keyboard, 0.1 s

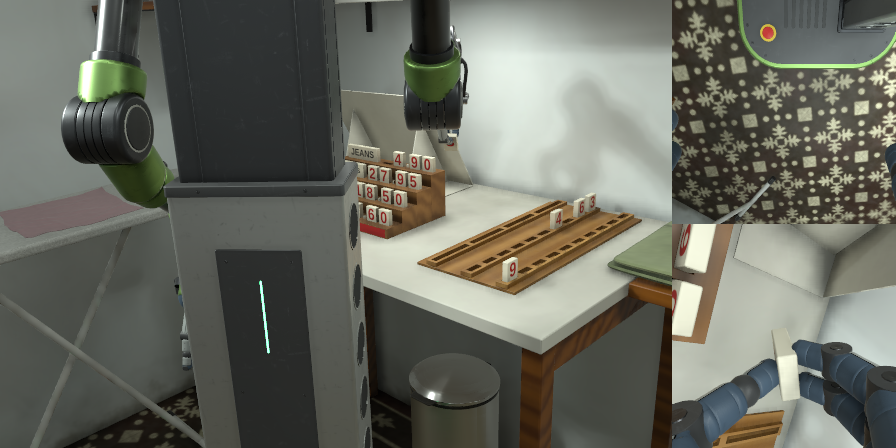R 247 348 1591, 24 81 53, 29 -59 76, 5, tips 0 -9 144, 12 13 146, -12 13 146. L -295 625 1165, 1 100 2, -28 2 -96, 126, tips 0 75 145, 12 -74 147, -12 -74 147. Base. Camera 1398, -2 33 94, 100 7 0

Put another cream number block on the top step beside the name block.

R> a20 r7 w11 e3 j1 x5
